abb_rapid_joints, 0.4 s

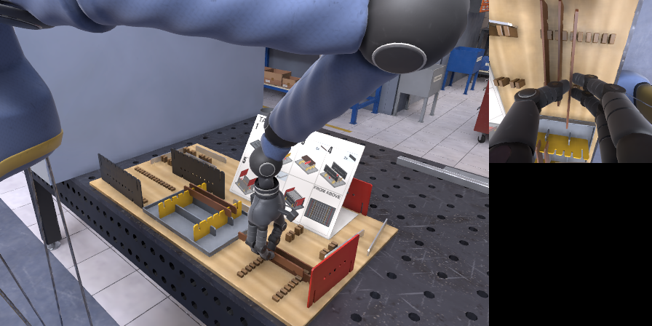R joints 69 90 -112 124 -47 -27 -46, 386 -570 86, 10 -4 -99, -93 34 -11, 0, tips 0 -11 176, 15 10 178, -15 10 178. Torso joints 891. Base. Camera -389 -810 725, 83 34 -44, 38 -92 2
MoveAbsJ [69.0,89.9,-112.4,124.0,-47.3,-27.5,-45.8], vmax, fine, tool0;
g_MoveTo 0.0;
Set_thumb [0.0,-11.4,176.1];
Set_index [15.2,10.4,177.6];
Set_middle [-15.2,9.8,178.2];
Set_torso [891.3];
Set_base [0.0,0.0,0.0];

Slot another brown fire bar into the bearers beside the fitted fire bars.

MoveAbsJ [78.7,81.8,-116.7,128.8,-56.9,-29.0,-30.5], vmax, fine, tool0;
Set_thumb [0.0,-0.8,171.0];
Set_index [15.2,2.0,174.0];
Set_middle [-15.2,0.4,173.7];
